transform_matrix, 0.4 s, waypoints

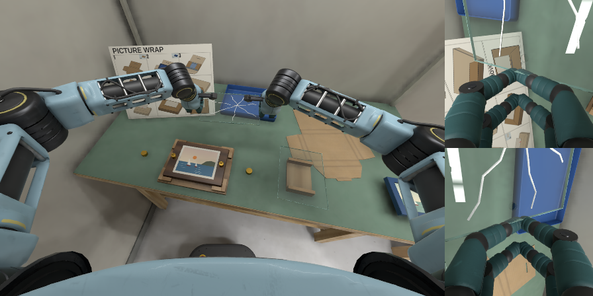R 614 -166 142, 57 -6 -82, 82 -8 57, 0, tips 18 -2 130, 19 6 131, -19 5 131, -19 -4 131. L 640 102 141, 56 -6 -82, -82 8 -57, 0, tips 18 2 129, 19 -7 131, -19 -5 131, -19 4 131. Base. Head 0 55. Camera 127 0 576, 57 0 -82, 0 -100 0
right matrix: 0.102 0.816 0.568 0.614 0.995 -0.082 -0.061 -0.166 -0.003 0.572 -0.821 0.142; gripper: 0.000; thumb: 0.018 -0.002 0.130; index: 0.019 0.006 0.131; middle: -0.019 0.005 0.131; ring: -0.019 -0.004 0.131
left matrix: -0.101 -0.819 0.565 0.640 -0.995 0.085 -0.056 0.102 -0.002 -0.568 -0.823 0.141; gripper: 0.000; thumb: 0.018 0.002 0.129; index: 0.019 -0.007 0.131; middle: -0.019 -0.005 0.131; ring: -0.019 0.004 0.131
base: 0.000 0.000 0.000
head: 0.001 0.961

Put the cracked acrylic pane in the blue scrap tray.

right matrix: 0.104 0.816 0.569 0.612 0.995 -0.085 -0.059 -0.163 0.000 0.572 -0.820 0.143; thumb: 0.019 0.027 0.107; index: 0.019 -0.037 0.091; middle: -0.019 -0.037 0.091; ring: -0.019 0.038 0.090
left matrix: -0.101 -0.819 0.565 0.638 -0.995 0.083 -0.058 0.098 0.001 -0.568 -0.823 0.143; thumb: 0.018 -0.027 0.107; index: 0.019 0.036 0.091; middle: -0.019 0.039 0.089; ring: -0.019 -0.038 0.089
base: 0.081 -0.041 -0.065
head: 0.002 0.959
